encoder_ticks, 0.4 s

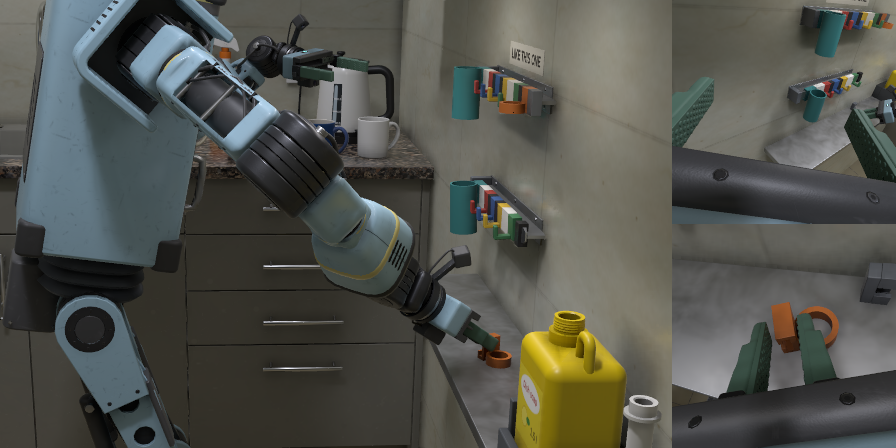R joints 60 70 -95 105 -22 -28 -77, 473 -376 33, 80 14 -58, 18 -98 0, 23. L joints 21 39 13 121 -82 58 -40, 456 264 370, 59 -80 -7, -80 -59 -9, 110. Torso joints 503. Base. Camera -166 -1626 572, 30 92 -25, 95 -30 2
2729,2848,968,3241,1799,1728,1177,23,2284,2488,2195,3425,1112,2707,1589,110,503,0,0,2048

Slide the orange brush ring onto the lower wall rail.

2747,2845,951,3238,1800,1727,1182,0,2286,2489,2195,3426,1112,2707,1590,110,502,0,0,2048
